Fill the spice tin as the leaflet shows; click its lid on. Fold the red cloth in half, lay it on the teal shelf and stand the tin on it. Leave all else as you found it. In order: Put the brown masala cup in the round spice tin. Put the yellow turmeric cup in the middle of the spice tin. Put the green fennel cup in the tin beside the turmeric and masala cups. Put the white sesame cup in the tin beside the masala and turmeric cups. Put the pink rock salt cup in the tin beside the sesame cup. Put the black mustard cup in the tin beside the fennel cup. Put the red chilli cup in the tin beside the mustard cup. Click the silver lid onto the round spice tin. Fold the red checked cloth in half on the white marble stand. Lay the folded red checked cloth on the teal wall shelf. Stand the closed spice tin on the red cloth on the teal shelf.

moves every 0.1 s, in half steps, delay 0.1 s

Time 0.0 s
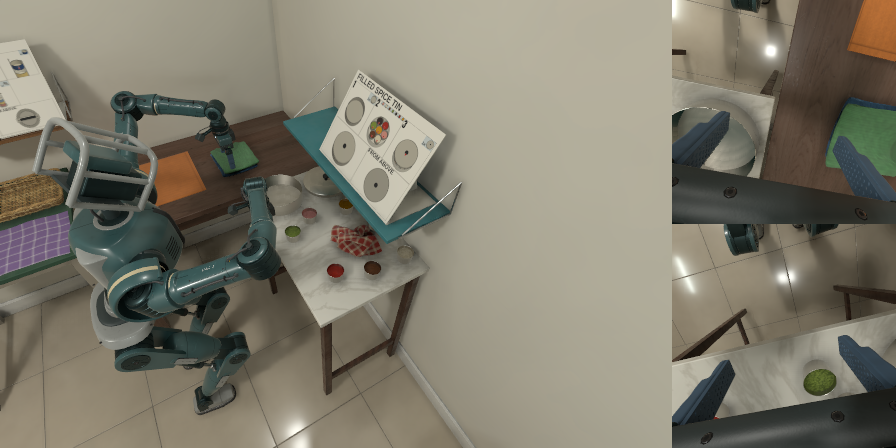C548 R440737453500600501452499588110e455675379 L392723540500600500451500587110e318664537

hold
R500496500 L500496500
R500486500e500486500 L500486500e500486500
R500470500e500470500 L500470500e500470500
R500458500e500458500 L500458500e500458500
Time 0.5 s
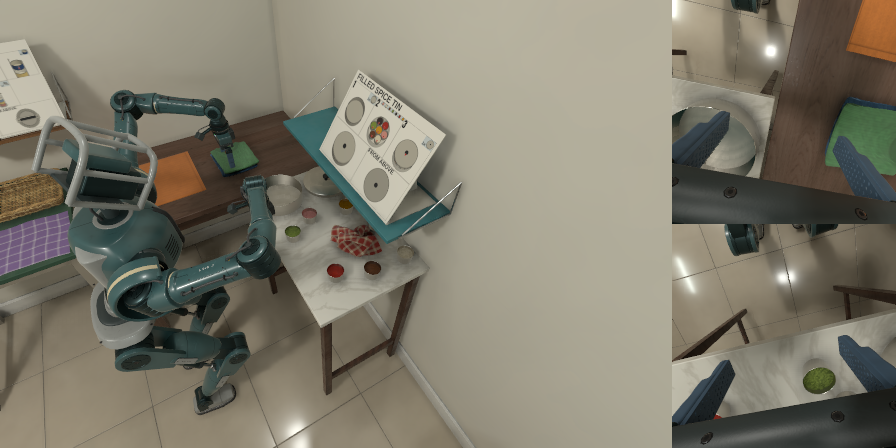C548 R440735453500600501452499588110e454674379 L392721540500600500451500587110e318663536

R500450500e500454500 L500448500e499454498
R500450500e500454500 L500450500e499454498
R500452500e500456500 L500454500e500456500
R500454500e500456500 L500456500e500456500
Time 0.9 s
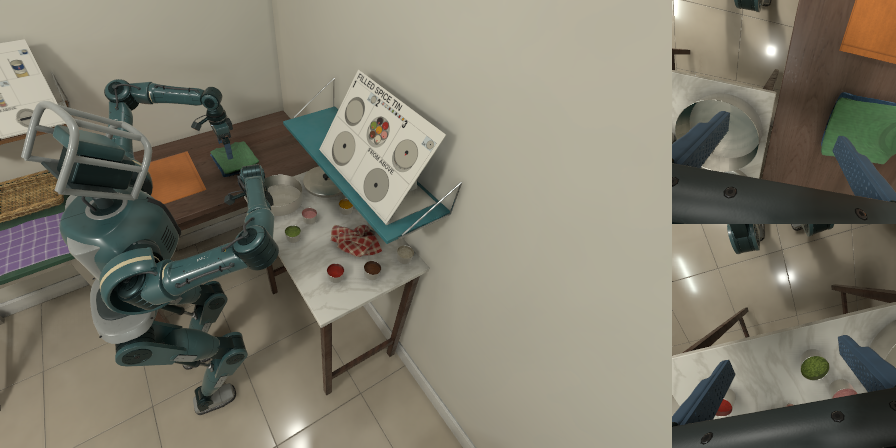C548 R440724453500600501452499588110e454664379 L392710540500600500451500587110e318653536

R500458500e500458500 L500458500e500458500
R500462500e500460500 L500462500e500460500
R500462500e500460500 L500460500e500460500
R500462500e500460500 L500462500e500460500
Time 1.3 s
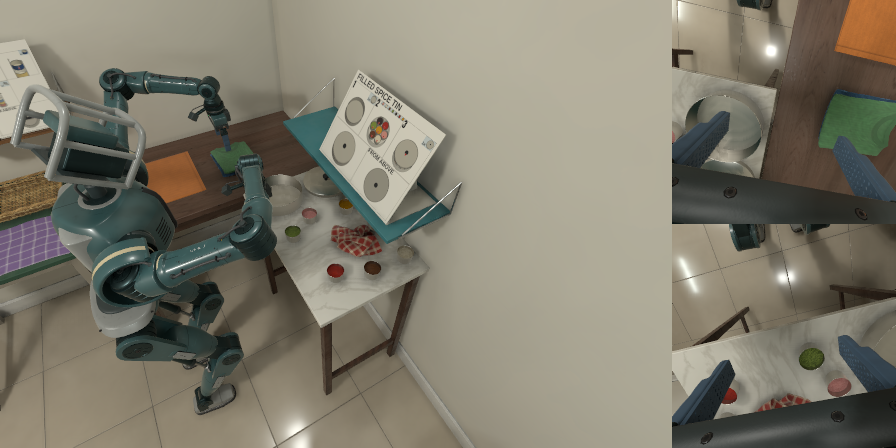C548 R440715453500600501452499588110e454655379 L392701540500600500451500587110e318644536

R500460500e500460500 L500460500e500460500
R500462500e500460500 L500462500e500460500
R500472500e503464501 L500470500e501464502
R500484500e503476501 L500484500e501476502
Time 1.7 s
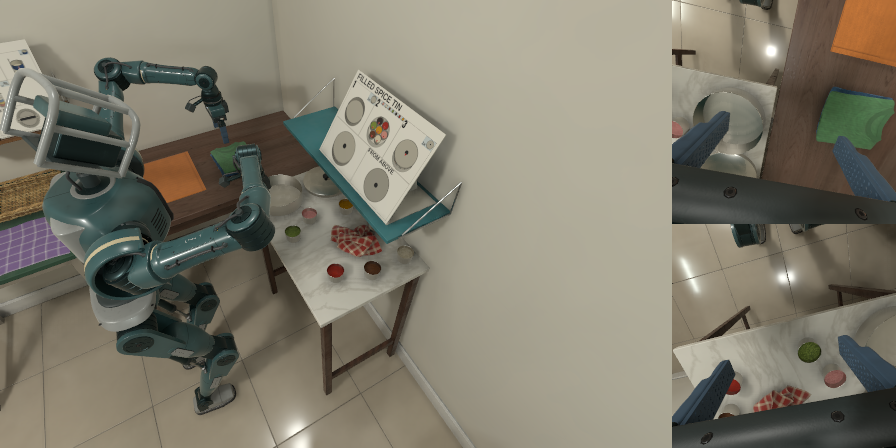C548 R440707453500600501452499588110e454646379 L392692540500600500451500587110e318635536

hold
hold
hold
R500498500 L500498500
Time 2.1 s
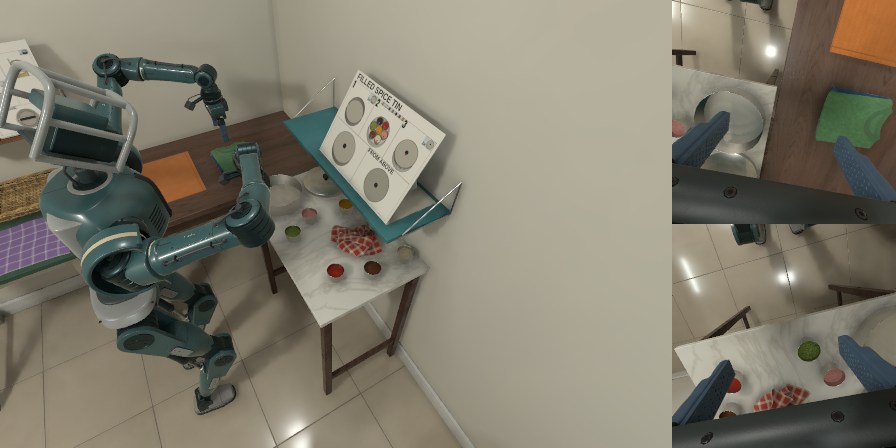C548 R440706453500600501452499588110e455643379 L392692540500600500451500587110e318632537

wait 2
R494500502501504504500
R487500504506510511500
R479500507510516518500e503504484
R472496510514520523500e504504480
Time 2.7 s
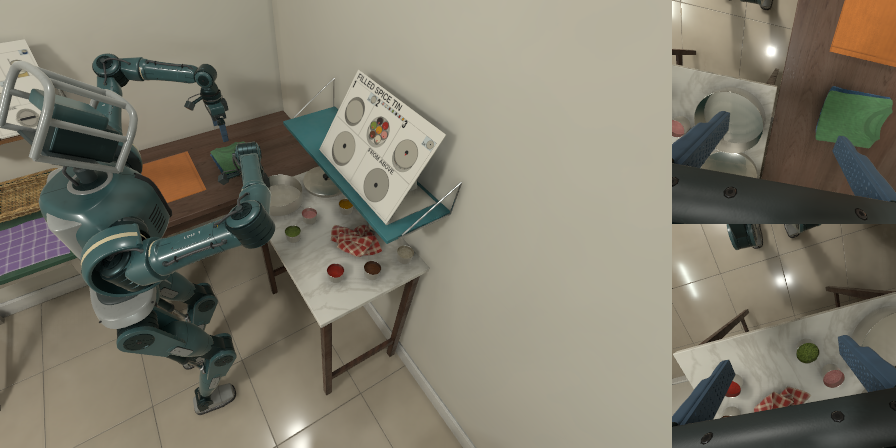C548 R439706454497600503455496589110e455644379 L392691540500600500451500587110e318632537

R465492514516528528500e506508475
R458486518519536538500e506512468
R455478522520542546500e506514462
R454466526520548552500e507518458
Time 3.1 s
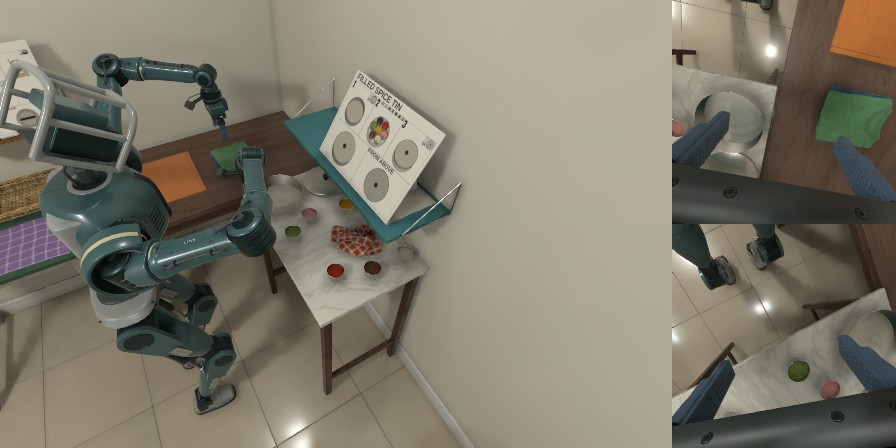C548 R431704457478596517477478595110e456645373 L392691540500600500451500587110e318632537

R458452531520554559500e506520456
R467440532518562568500e504522450
R482426534517568575500e501522447
R501414534513570582500e499524441
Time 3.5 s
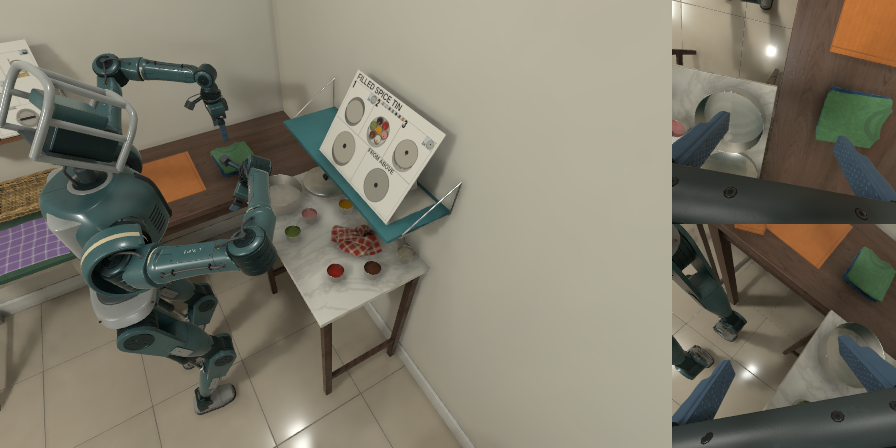C548 R422694463452575545529465589110e457649363 L392691540500600500451500587110e318632537

R523404530512574591500e496526438
R550402523509576596500e493528435
R578406512507578603500e488528434
R603418499507578609500e484526434
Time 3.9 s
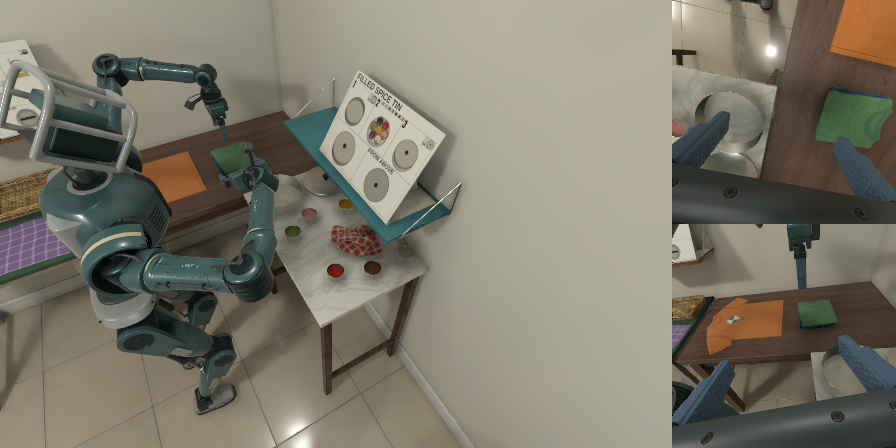C548 R427674469450534580585499553110e456654350 L392691540500600500451500587110e318632537

R625434481508580613500e479526431
R641458461507580616500
R649486441510576617500
R648514421512576618500
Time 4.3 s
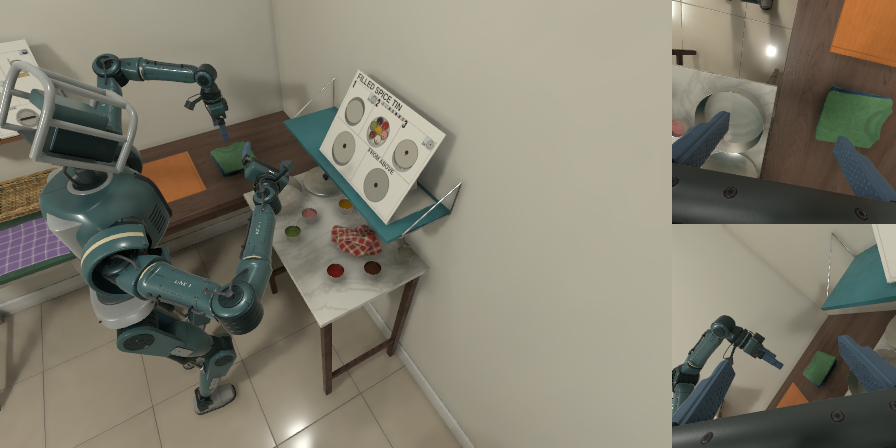C548 R453660465492502600571570504110e452659335 L392691540500600500451500587110e318632537

R641544400512578618500
R621568383513576614500
R600590369512576610500e454512439
R572602358512578604500
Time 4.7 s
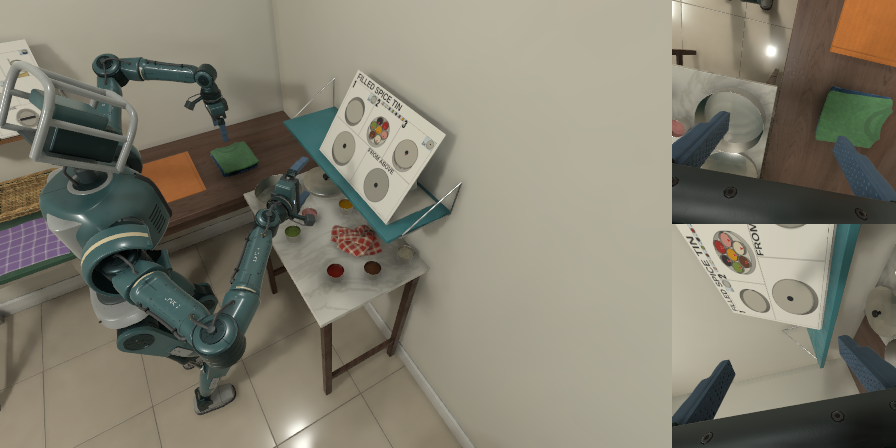C548 R484668443546510588487599496110e444666321 L392691540500600500451500587110e318632537

R544612348510578598500
R512614346505574591500
R483608354503570583500
R457598367500566576500
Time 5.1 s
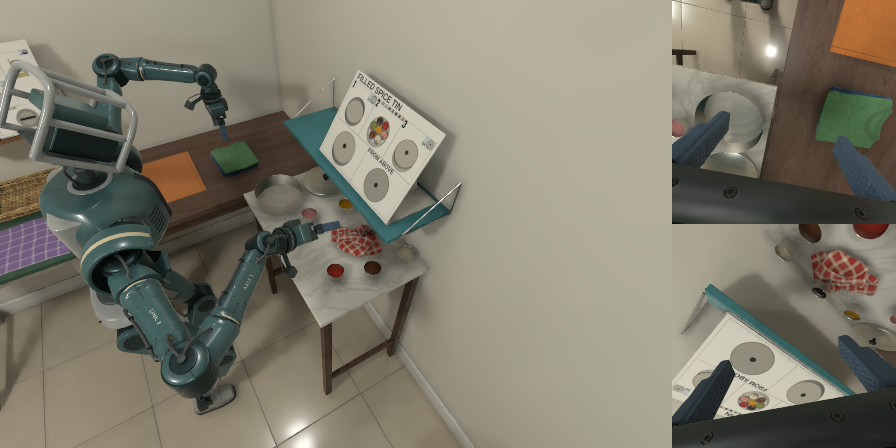C548 R494692411567549556429564529110e432668309 L392691540500600500451500587110e318632537

R440588379499562572500
R428576391497556566500
R420560407494548559500
R421544421493540549500
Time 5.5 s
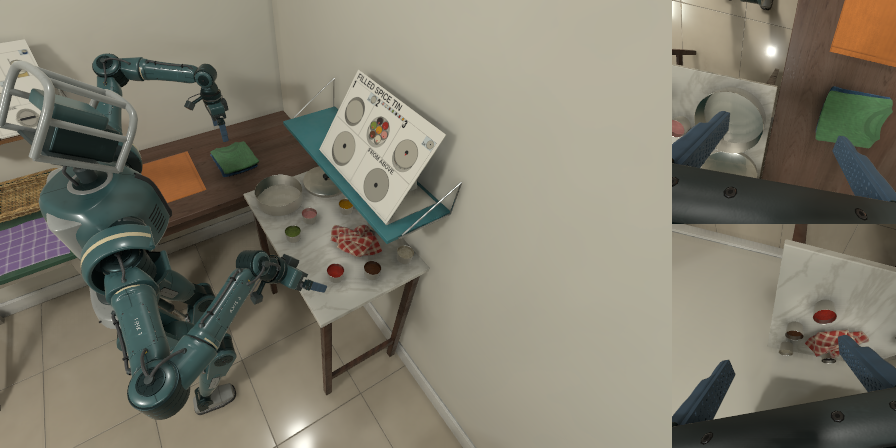C548 R481712384550582528427523565110e421669301 L392691540500600500451500587110e318632537

R425534434491536543500
R434524448493530536500
R445516462495522529500
R456512470495516523500
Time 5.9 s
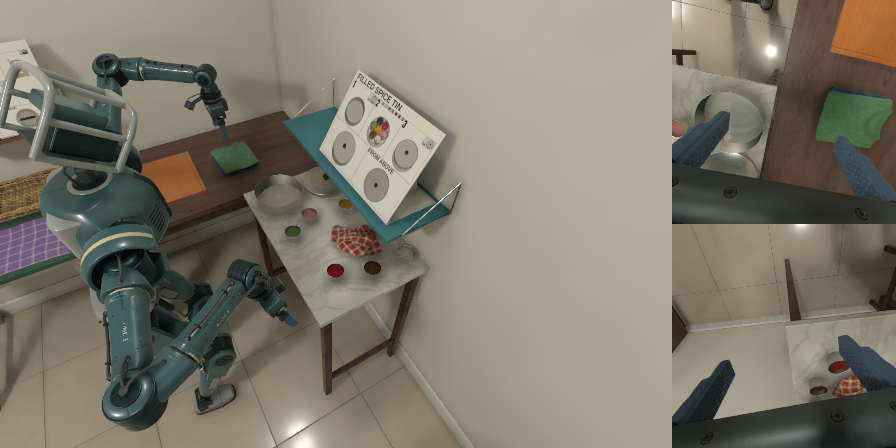C548 R465720369526596513444504583110e412669297 L392691540500600500451500587110e318632537

R470506480495510516500
R486502490496506508500
R497500497499502503500
hold
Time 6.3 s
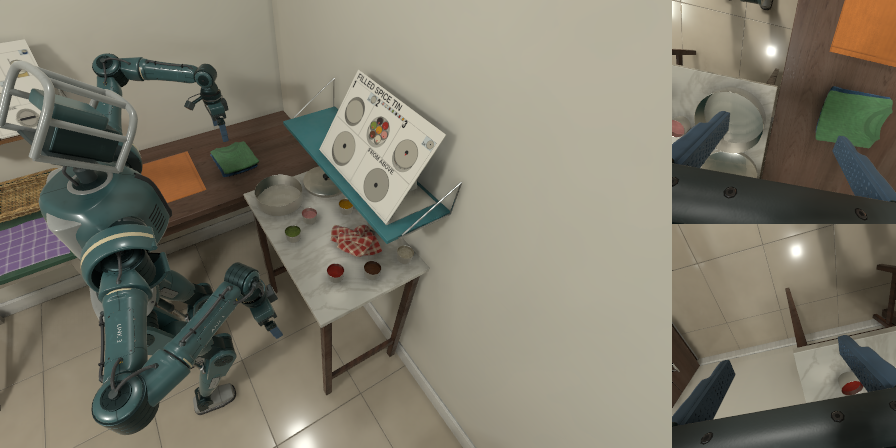C548 R458721364515598508451500587110e410668296 L392691540500600500451500587110e318632537

hold
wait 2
L495500504500498500500
L489500510502496499500
L482502515502492499500
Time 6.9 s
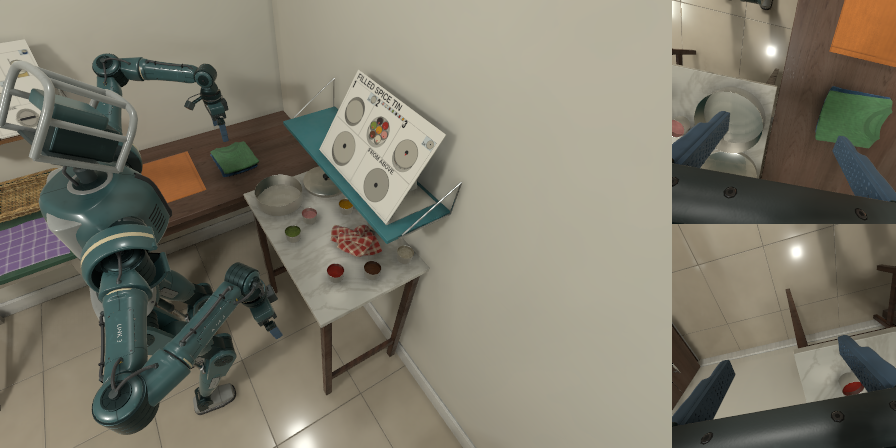C548 R458721364515599508451500587110e410668296 L391691540500600500451500587110e317633537

L475504519502490499500e476504498
L468506523503488501500e469504496
L462506525504486499500e463508496
L456510525502484499500e459514497
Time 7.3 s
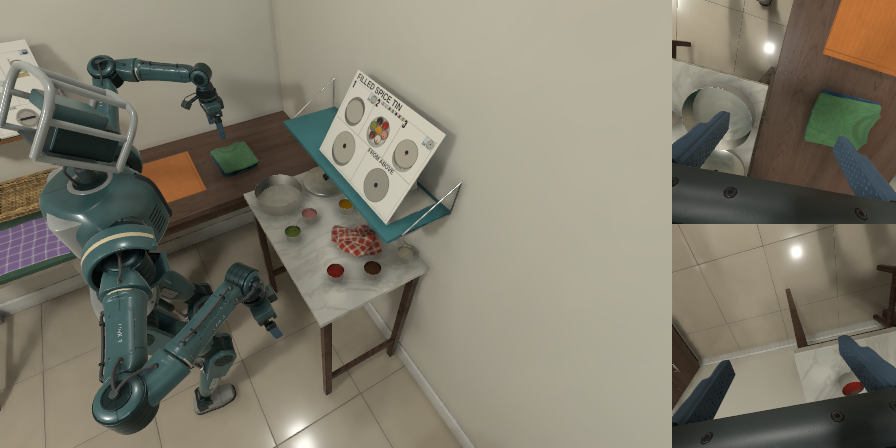C548 R458721364515599508451500587110e410669296 L386692544500600502445499583110e312634536

L453514524502484499500e457520498
L453520522500482500500e455528498
L455526517499482498500e455532498
L458532512497484499500e458538499
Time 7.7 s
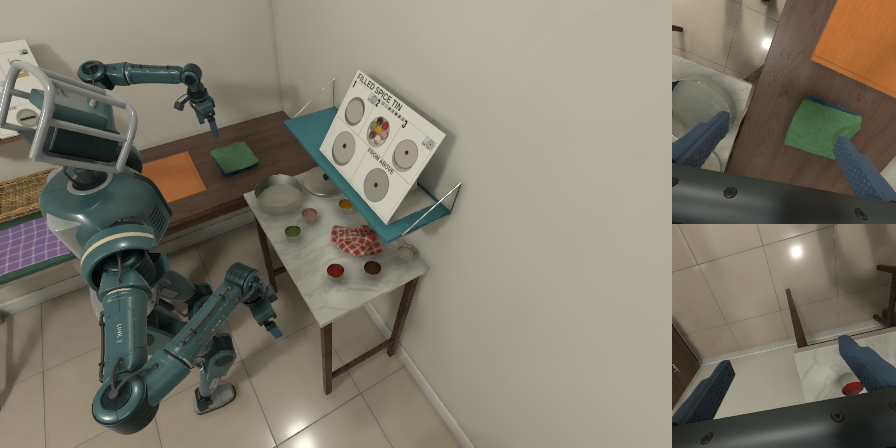C548 R458721364515599508451500587110e410669296 L377695549501600503435499576110e303639536

L463536504497486497500e464542499
L470540498497486497500
L478542491495488497500
L488546483493492498500e480554504
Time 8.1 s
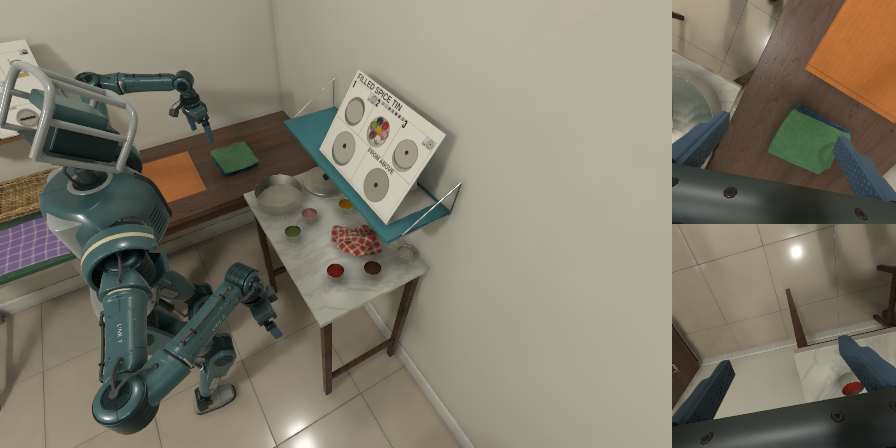C548 R458721364515599508451500587110e410669296 L369703550503600501427502568110e294648536

L500548475492496496500e490562508
L510546467494498496500e499562509
L521544461495502497500e508562512
L528538457497506497500
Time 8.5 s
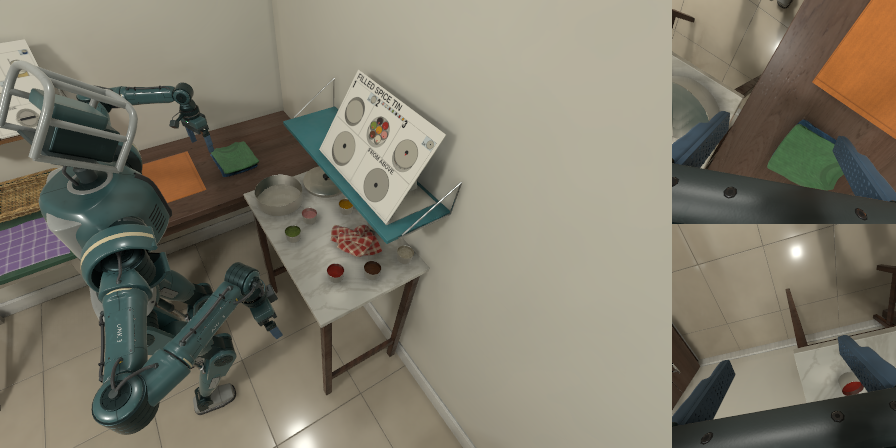C548 R458721364515599508451500587110e410668296 L369713544506600496424508565110e291661537

L535534452499508496500
L540528451499510496500e535558516
L545520451501512496500e539528516
L546512449503516495500e543518515
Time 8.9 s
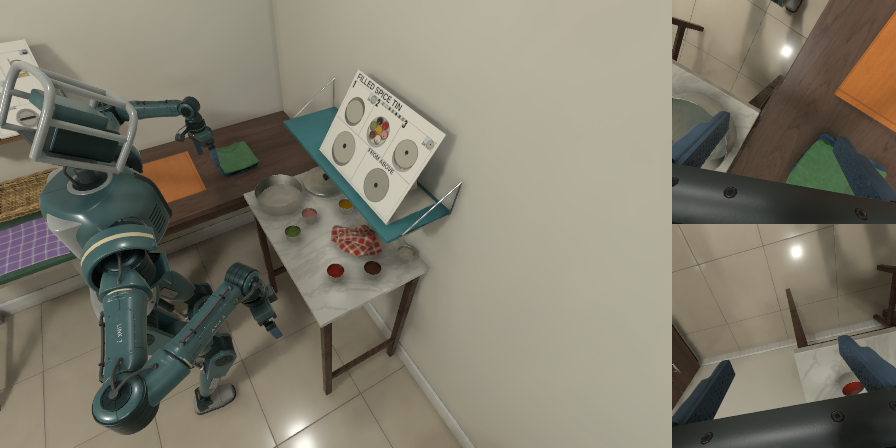C548 R458721364515599508451500587110e410669296 L376721535508599494428510569110e297674540

L544510449505516496500e545522514
L539506453507516496500e546516512
L537502458509516495500e542508511
L532498462509514497500e544502511
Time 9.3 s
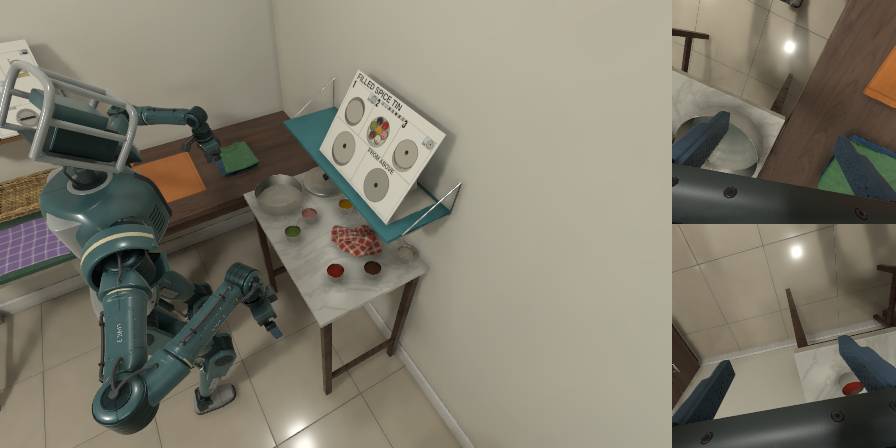C548 R458721364515599508451500587110e410668296 L386723524511599497438509578110e307678543

L529496467509512497500e543498509
L524496471508512497500e538496506
L519496475508512497500e529496505
L516496480508510497500e527494504
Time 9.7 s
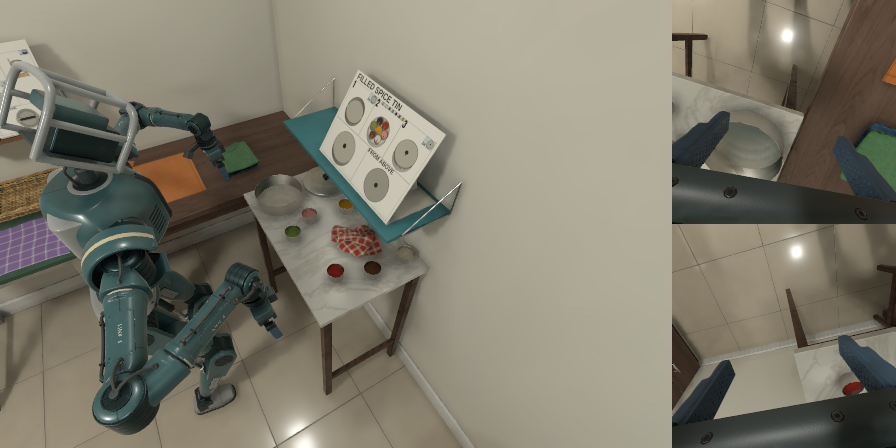C548 R458721364515599508451500587110e410669296 L392722516513599503446504584110e316678545

L514496485508506497500e526494502
L509498490506504498500e516492503
L504498494502504499500
L501498497
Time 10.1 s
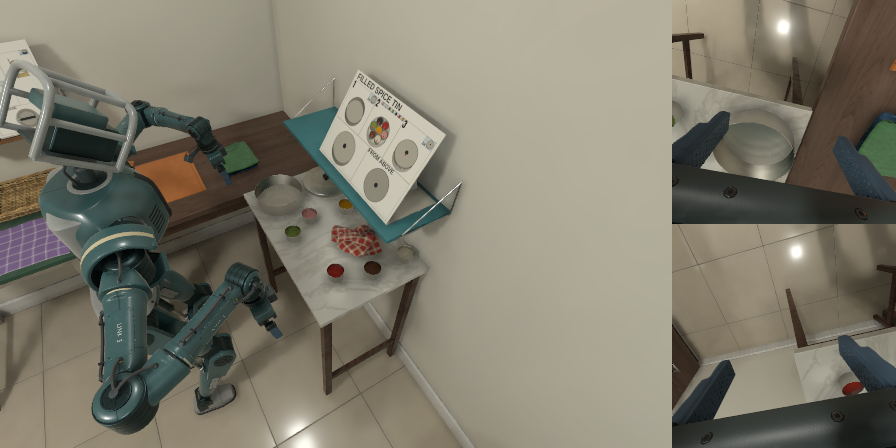C548 R458721364515599508451500587110e410669296 L395721513515598508451500587110e321677546

hold
hold
hold
L500500500 B501498500
B502495500
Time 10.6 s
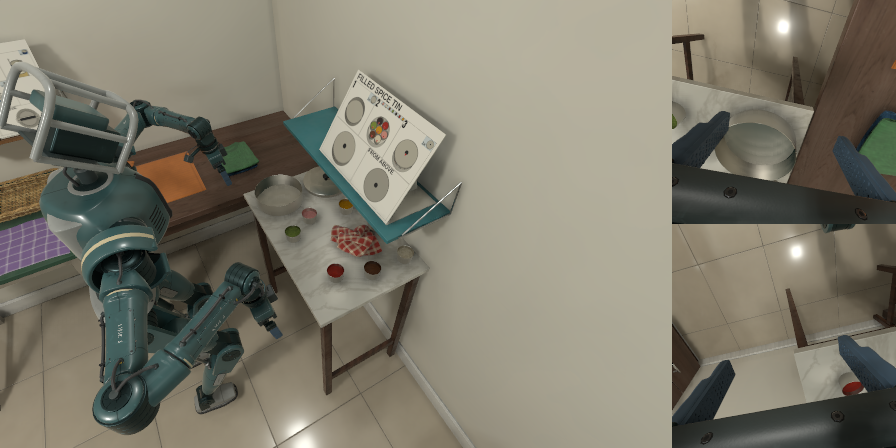C548 R458721364515599508451500587110e410669296 L395721513515599508451500587110e322677546

B504491500
B507487501
B509484501
B510480501
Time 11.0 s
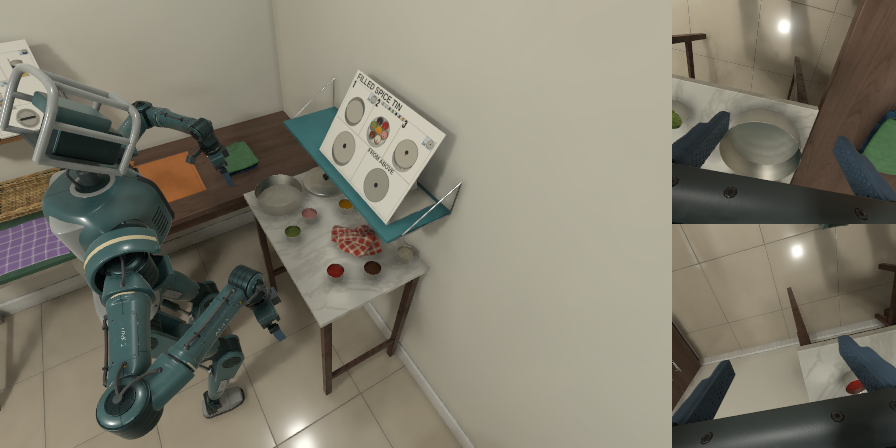C548 R461721362515599508451500587110e413669294 L398721510515598508451501587110e325677543

B511477501
B513474501
R502502499 B514472501
B515469501
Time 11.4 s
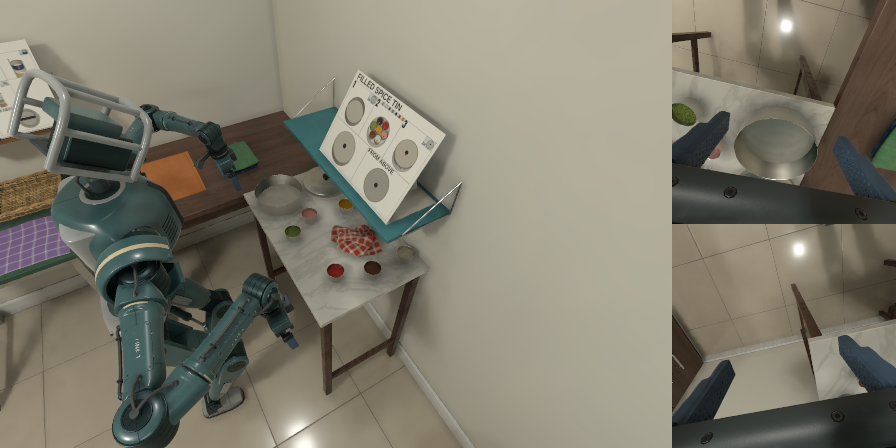C548 R470721356515599508451500587110e422669288 L407721504515599508451500587110e333677537

B516467501
B518465501
B519463502
B519462502
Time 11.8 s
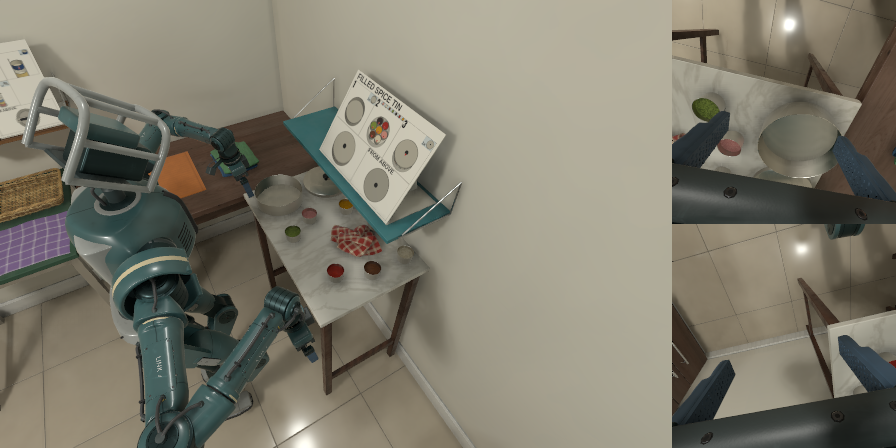C548 R483721348515599508451500587110e436669279 L420721496515599508451500587110e346677528

B519462501
B519462501
B519462502
B518462502
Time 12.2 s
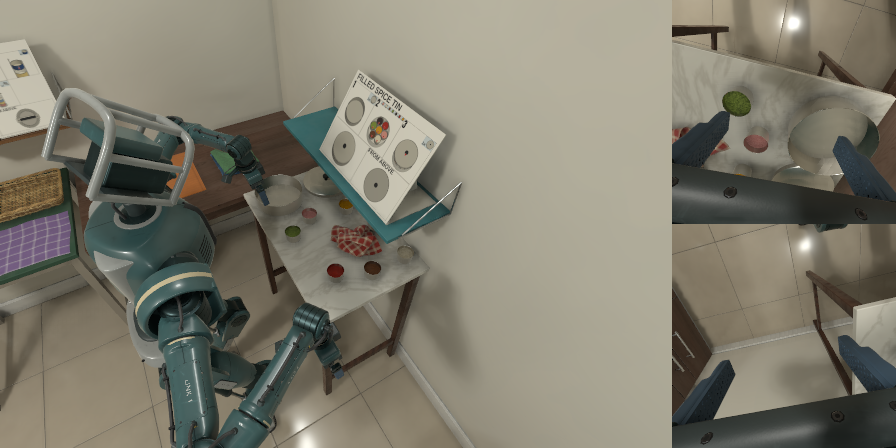C548 R499721338515599508450500587110e452669269 L435721485515599508450500587110e361677518

B518463501
B518465501
B517466501
B516468502
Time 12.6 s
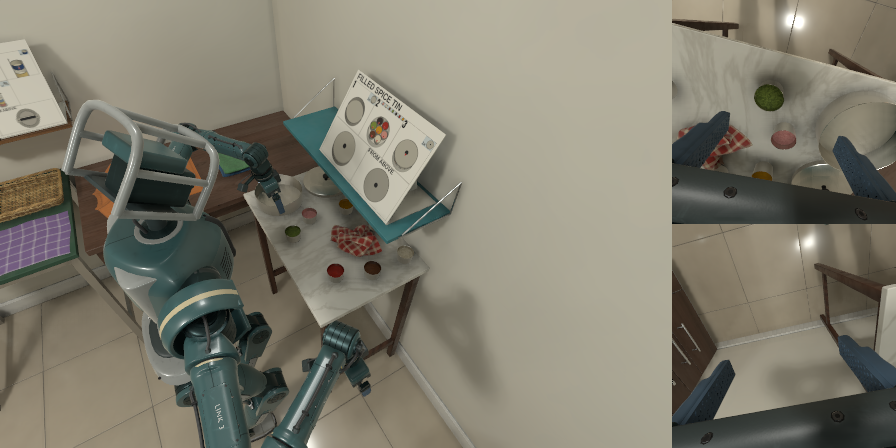C548 R514721328515599508450500587110e468669259 L450721476515599508450500587110e375677507

B515470501
B514472501
B512476501
B510479501
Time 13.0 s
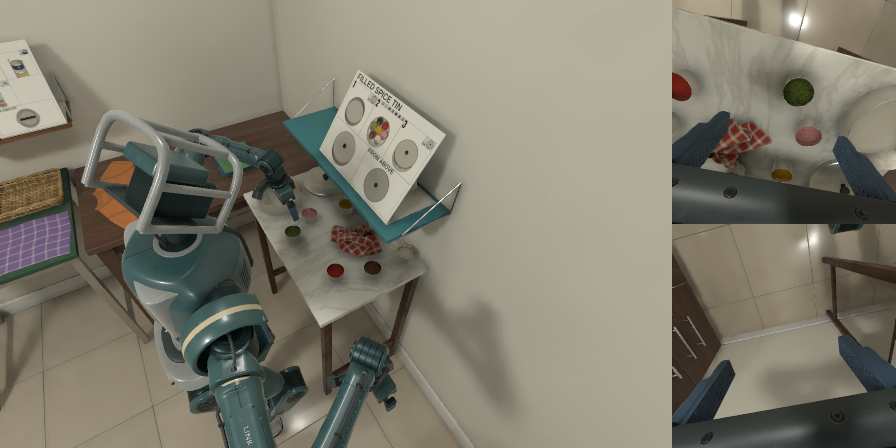C548 R527721320515599509450500586110e480669251 L462721467515599508450500586110e387677499

B508482501
L500500500 B507485501
B506489500
B504493500
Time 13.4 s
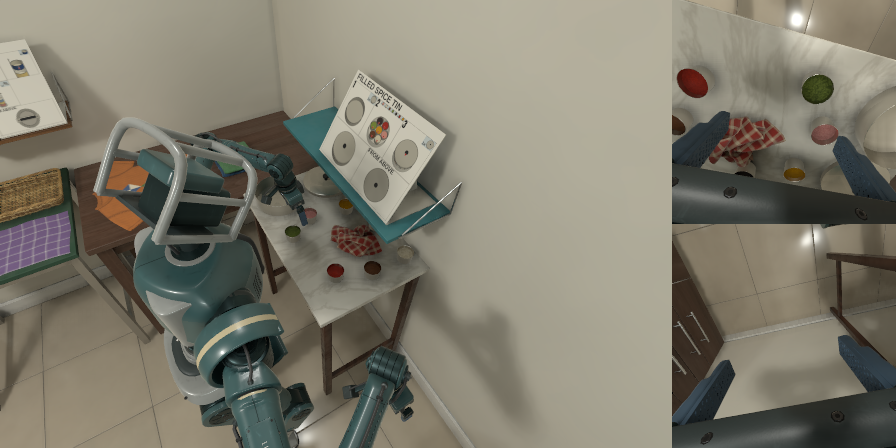C548 R535721315515599509449500586110e488669246 L469721463515599508449500586110e394677494

hold
hold
hold
hold
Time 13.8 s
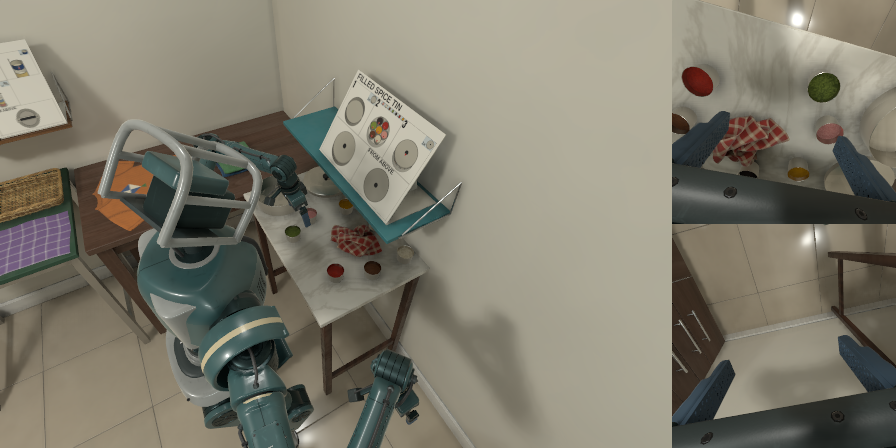C548 R536721315515599509449500586110e490669245 L471721462515599508449500586110e396677493

hold
L511506494500502500472
L524512490501504497500
L546524480502506493500
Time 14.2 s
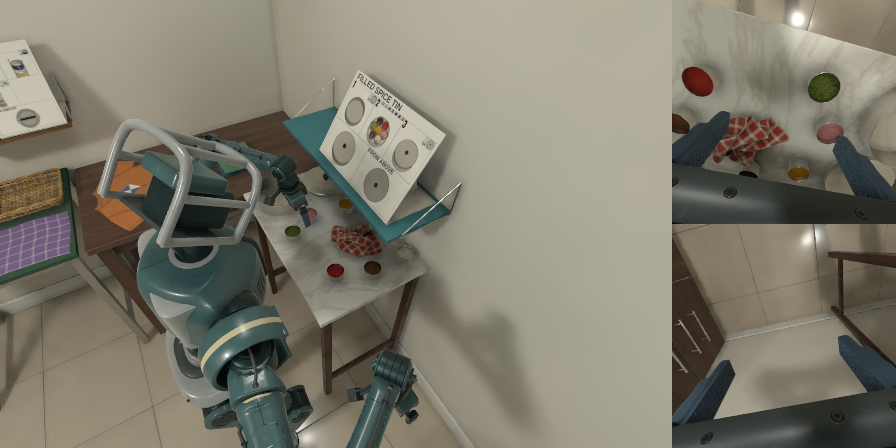C548 R536721315515599509449500586110e490669245 L471722461515598508450500587107e397677493

L564534472503510491500
L583544464505514490500
L594548460504514488500
L600550458504514488500
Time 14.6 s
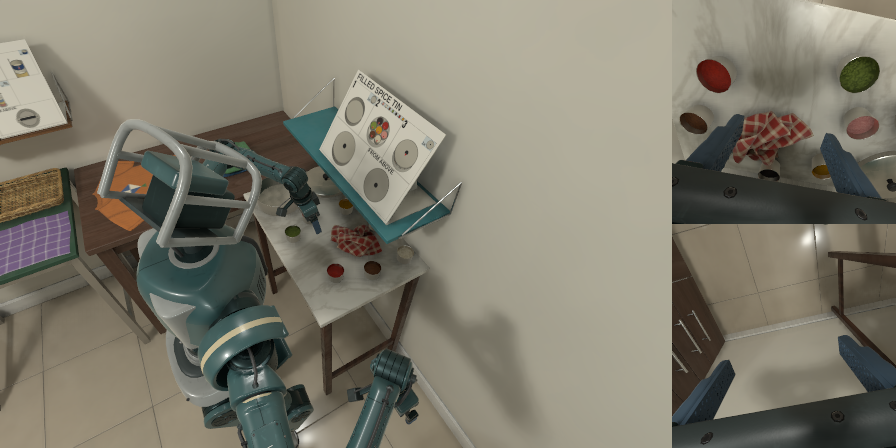C548 R536721315515599509449500586110e490669245 L485728456522597509456501590082e410683492

L600550458504516488500
L599550456506516485500e580532467
L599550456506516485500e575526464
L601552456504516486500
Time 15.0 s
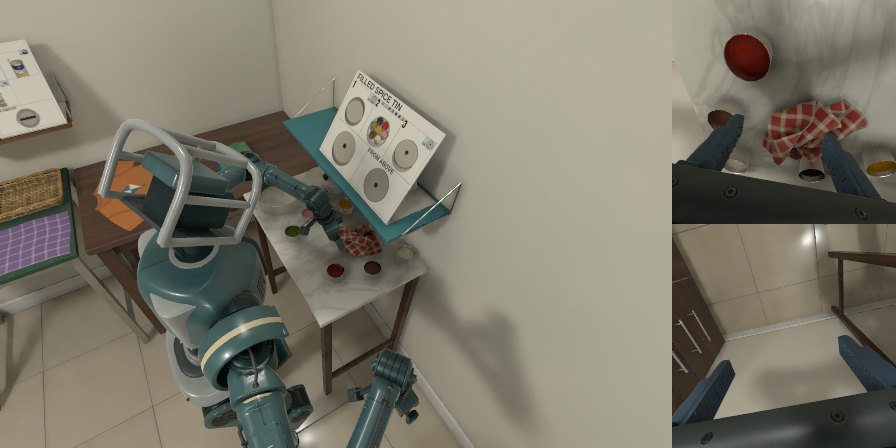C548 R536721315515599508449500586110e490669245 L506739446531595510467501594082e428690486

L598550459504516486500
L588544462504514488500
L576538468505512490500
L554526478504508492500
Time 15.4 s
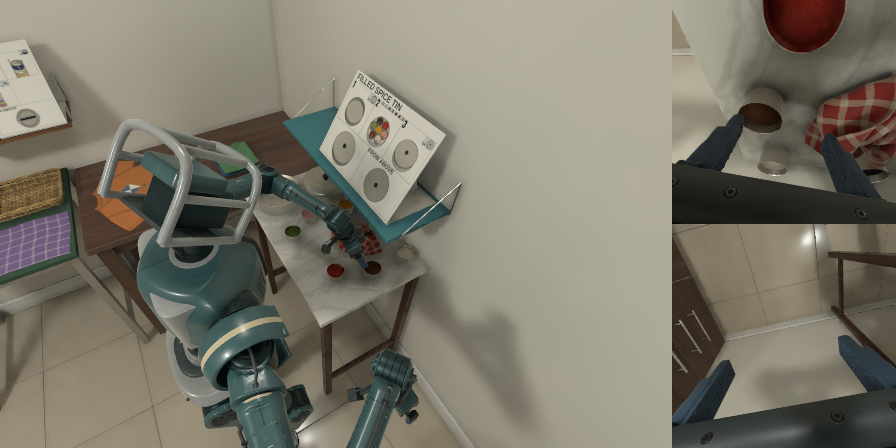C548 R536721315515599508449500586110e490669245 L527750437540591509478501598082e443697476

L532516487502504493500
L515506495
hold
hold
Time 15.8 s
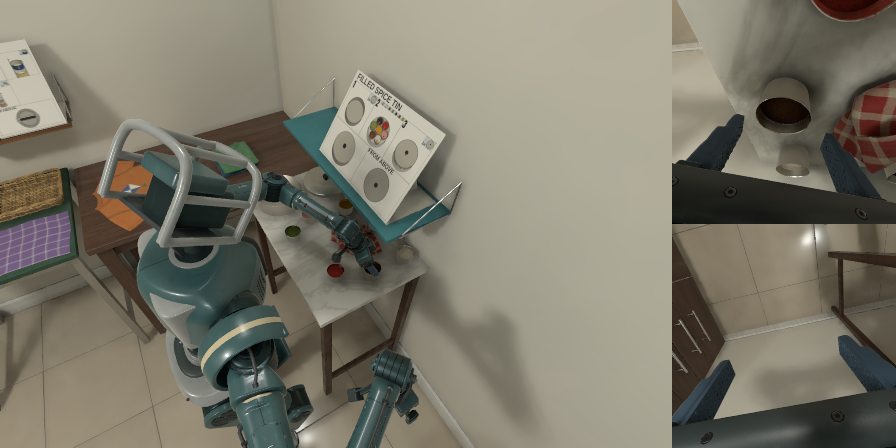C548 R536721315515599509449500586110e490669245 L535754433545589509482500598082e448699471

hold
hold
L504514499
L508526497
L509532497498502501500
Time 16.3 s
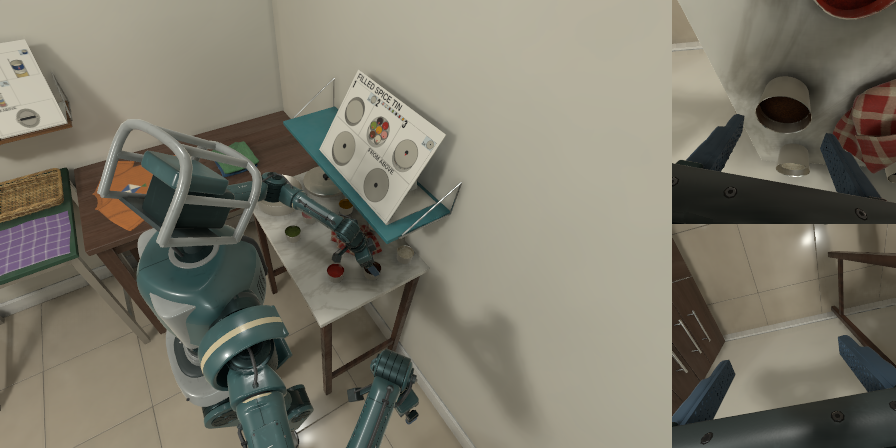C548 R536721315515599509449500586110e490669245 L536754433545589508482500598082e448700471

L508528497
L504520499
L502510499500500500475
L500504500
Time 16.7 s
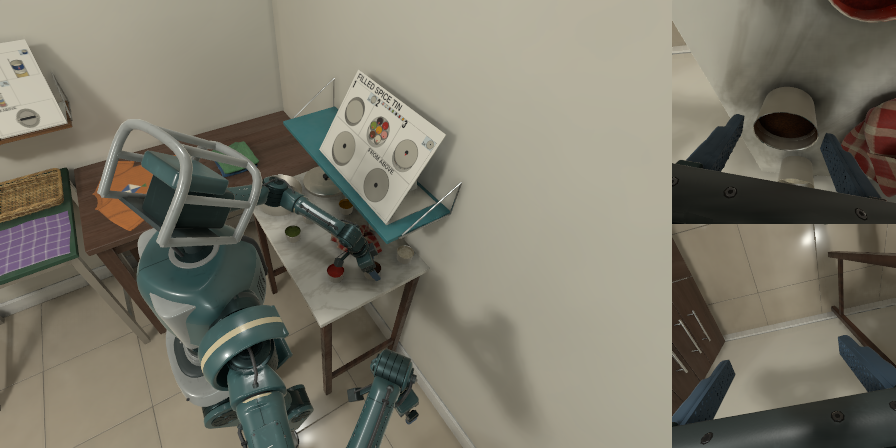C548 R536721315515599509449500586110e490669245 L537760433545589507483501598082e449702469

hold
hold
hold
hold
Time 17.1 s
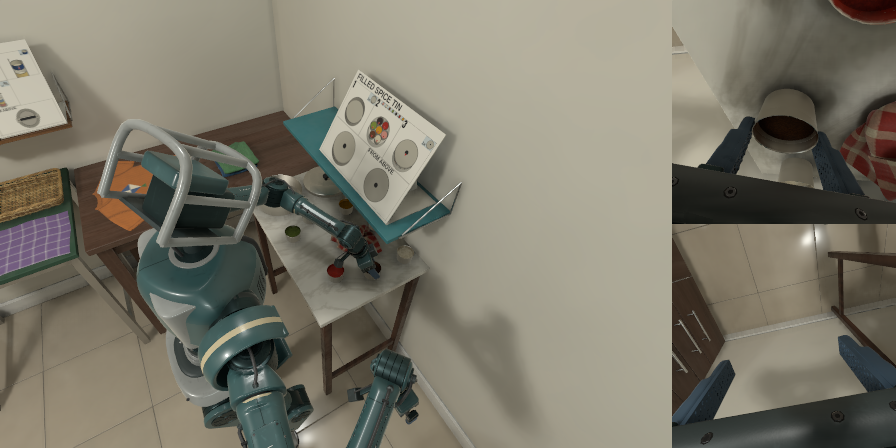C548 R536721315515599509449500586110e490669245 L537761433545589507483501598061e449703469

L500498500e505492503
L500486500500500500495
L497470499
L491446497
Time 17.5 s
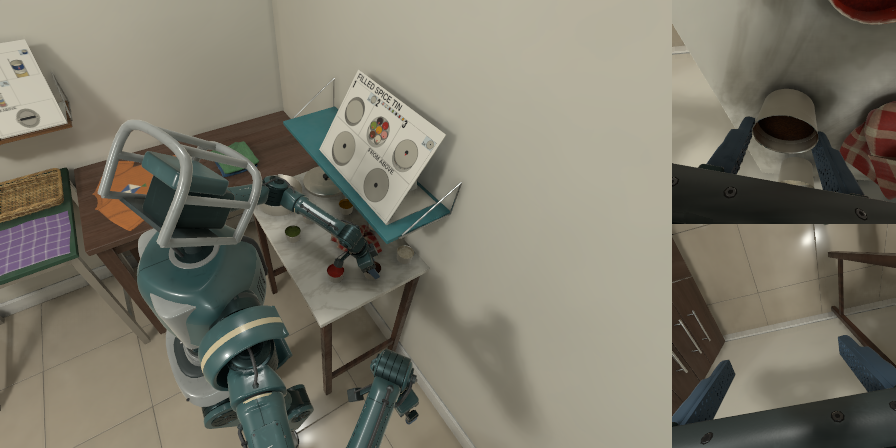C548 R536721315515599509449500586110e490669245 L537760433545589507483501598061e449701470

L478432499
L455444524500502500500
L431466553
L416484570500504500500e409476562
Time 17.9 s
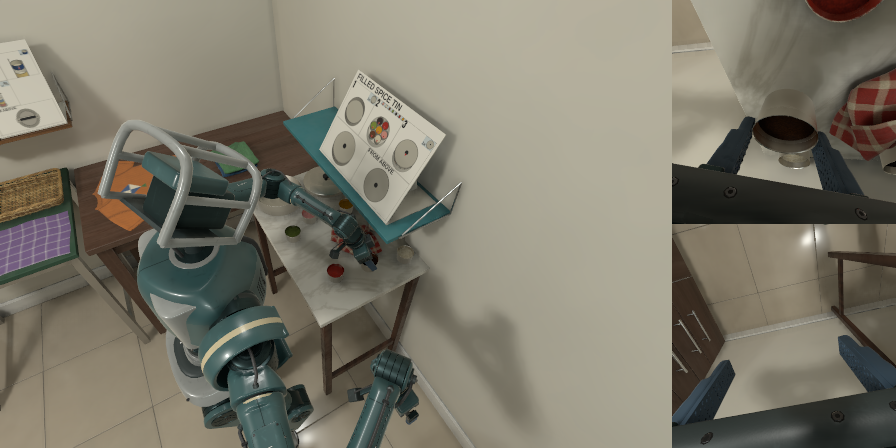C548 R536721314515599509449500586110e490669245 L532748434545589507483500599061e446697475

L410494579
L409498581501504502500
L410498583501506502500
L412498582
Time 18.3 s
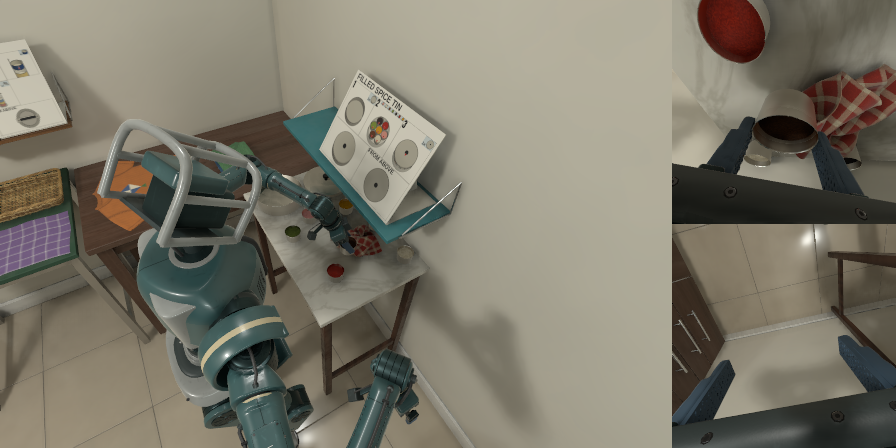C548 R536721315515599509449500586110e490669245 L513746451545589506486500599061e424692487

L410498583500504500500
L410498583500504500500
L412498582502504499500
L410498583502504499500
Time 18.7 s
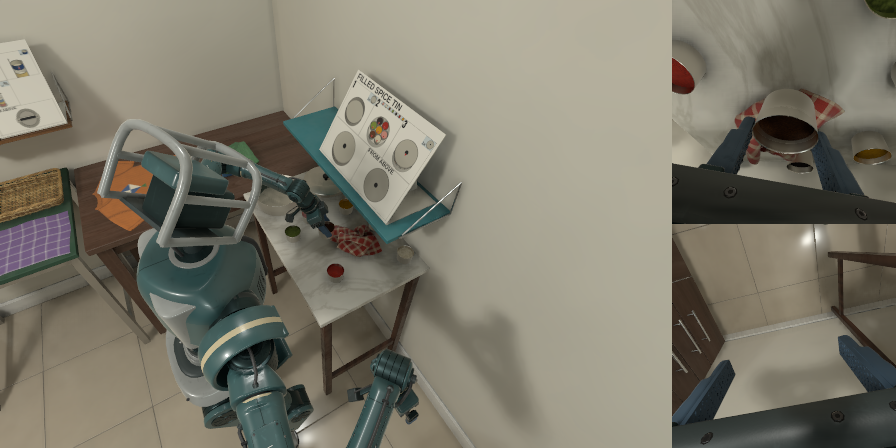C548 R536721315515599509449500586110e490669245 L493745469545589504489501599061e398685492

L408496584500504500500
L408496584500504500500
L410498583503504501500
L410498585503504501500
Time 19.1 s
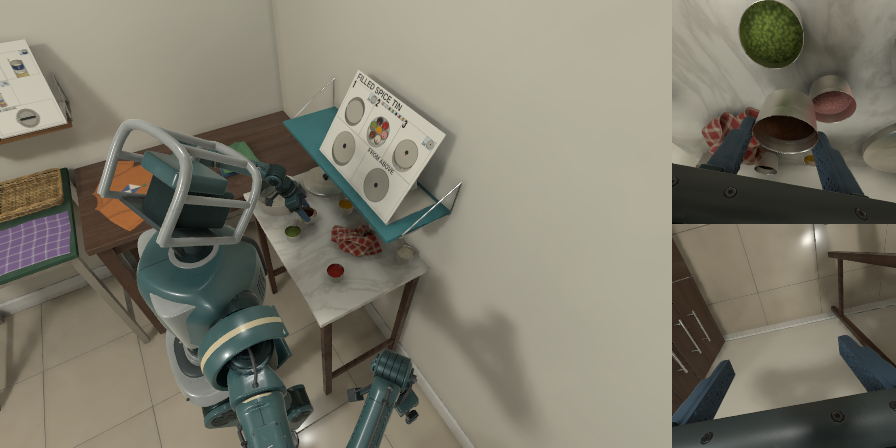C548 R536721315515599509449500586110e490669245 L474745487545589503493501600061e376676488

L410498583
L410496583500504500500
L410496583503506501500e456478475
L408498584
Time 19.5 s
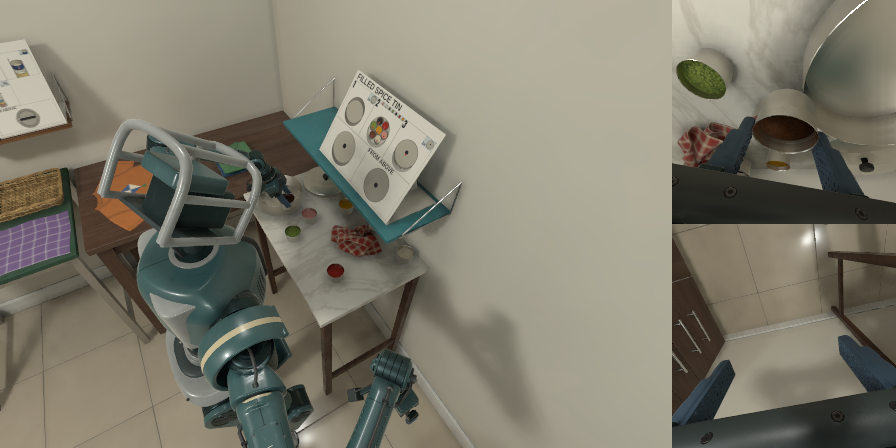C548 R536721315515599509449500586110e490669245 L454745505545589501495501600061e363667482

L411498581500504500500
L417498574501504502500
L429498564
L450498544500502500500
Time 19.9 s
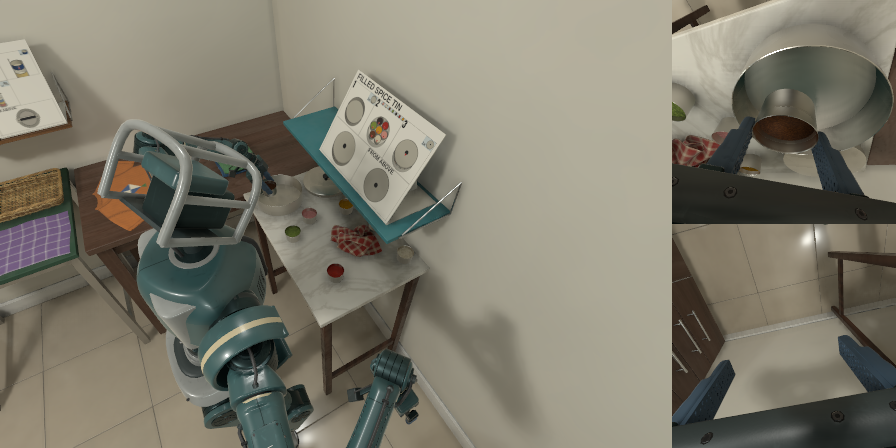C548 R536721315515599509449500586110e490669245 L435744522545589500498501600061e357665478

L471498527500502500500
L487500513
hold
hold
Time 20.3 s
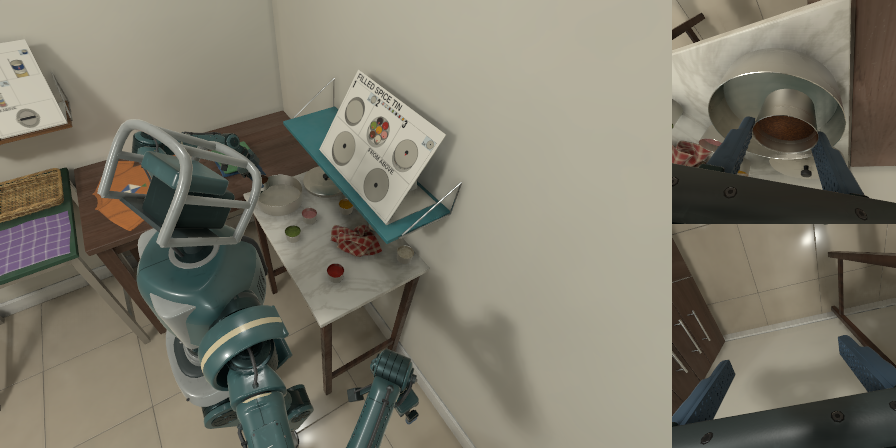C548 R536721315515599509449500586110e490669245 L428744529545589500499500600061e356665478

L508506493
L518512490
L514530491
L505546496
